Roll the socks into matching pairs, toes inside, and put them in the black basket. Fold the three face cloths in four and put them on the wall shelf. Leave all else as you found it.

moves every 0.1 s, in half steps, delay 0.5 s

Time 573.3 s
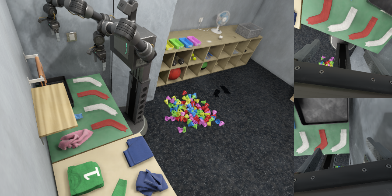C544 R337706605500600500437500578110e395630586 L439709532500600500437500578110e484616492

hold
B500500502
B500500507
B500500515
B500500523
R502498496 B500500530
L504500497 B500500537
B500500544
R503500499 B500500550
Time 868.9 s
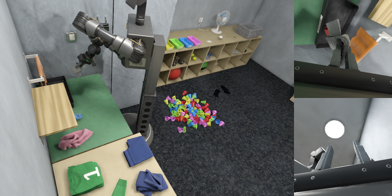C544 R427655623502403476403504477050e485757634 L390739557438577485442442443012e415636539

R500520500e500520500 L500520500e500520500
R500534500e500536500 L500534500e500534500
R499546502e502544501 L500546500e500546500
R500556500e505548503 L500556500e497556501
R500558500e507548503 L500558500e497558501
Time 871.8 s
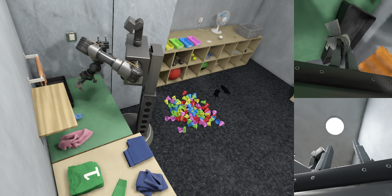C544 R428696623502403476403504477050e485798634 L389780557438577485442442443012e415677539

L489504495
L476508491500498500500
L455514483500494500500e485520462
L436518477500492500500e477538441
L420524469500492500500e477544432
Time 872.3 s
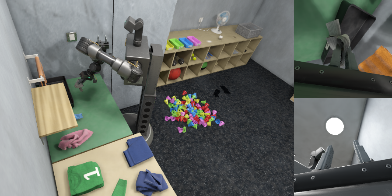C544 R427696623502403476403504477050e484798634 L389780557438577485442442443012e415677539

L408528466500492500500e478554433
L404532464500492500500e483556437
L407532468502492501500e486560445
L413532468502494501500e489564448
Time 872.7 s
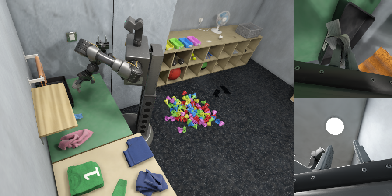C544 R428696623502403476403504477050e484798634 L383782555438577483444442441012e413679535

L421532470502496501500e492566450
L432532471e495556464
L439532474499500502500
L447534477
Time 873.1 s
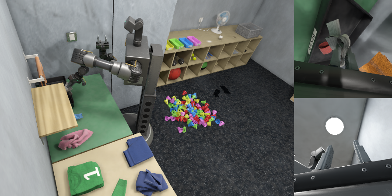C544 R427696623502403476403504477050e485798634 L365788548440577479448442438012e409689522

L449534481e500548485
L456538480
L463540480
L474538490
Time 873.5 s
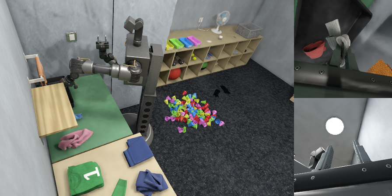C544 R427696623502403476403504477050e485798634 L350795541440577477450442436012e407701513

L485534500
L492530507
L498528510
L499526511
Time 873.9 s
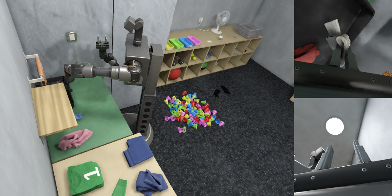C544 R427696623502403476403504477050e485798634 L340802537440577477450442436012e408710511

L499524513e505528509
L500522515e506530507
L500522515e506528511
L501522516
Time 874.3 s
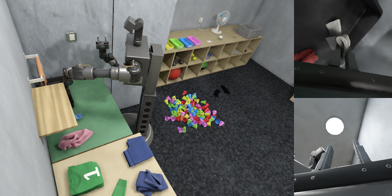C544 R427696623502403476403504477050e485798634 L337809537440577477450442436012e408716513

L501520516
L500514513
L501510512
hold
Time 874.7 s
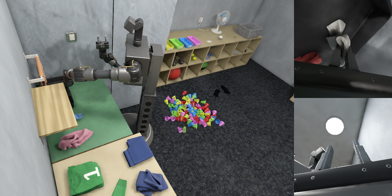C544 R427696623502403476403504477050e485798634 L337814539440577477450442436012e409722516

hold
hold
L499500497505494503500
L500500496508490506500
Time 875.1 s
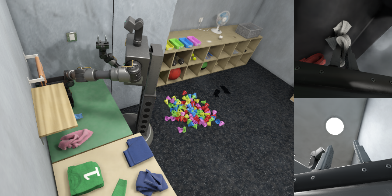C544 R427696623502403476403504477050e485798634 L337817542440577477450442436012e410726519

L503502495512484508500
L504500495512482508500
L503500495515480511500
L503500495516480512500
L503502493516478512500
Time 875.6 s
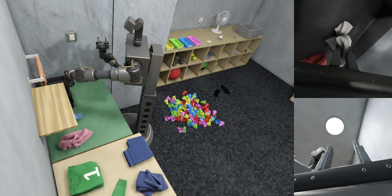C544 R427696623502403476403504477050e485798634 L337818543440576477451442435012e410726520

L503502493518476513500
L503500493520474514500
L502500492522474515500
L502500490522474515500
